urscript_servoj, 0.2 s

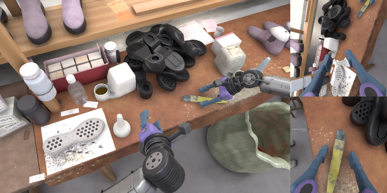R joints 76 53 -101 78 -58 37 -57, 594 -278 28, 32 56 -76, 87 -50 0, 58. L joints 53 21 -61 122 -164 91 5, 507 29 213, 77 -23 -59, -62 -49 -62, 38. Torso joints 189. Camera 294 156 766, 46 -23 -86, -39 -92 3
servoj([1.3223, 0.9169, -1.7677, 1.3581, -1.0060, 0.6421, -0.9985]) # right
rq_move(108) # right
servoj([0.9212, 0.3652, -1.0566, 2.1311, -2.8546, 1.5942, 0.0951]) # left
rq_move(158) # left
set_torso([0.189])

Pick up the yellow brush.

servoj([1.3021, 0.8984, -1.7644, 1.3381, -1.0045, 0.6267, -1.0083]) # right
servoj([0.9208, 0.3656, -1.0566, 2.1310, -2.8549, 1.5934, 0.0951]) # left
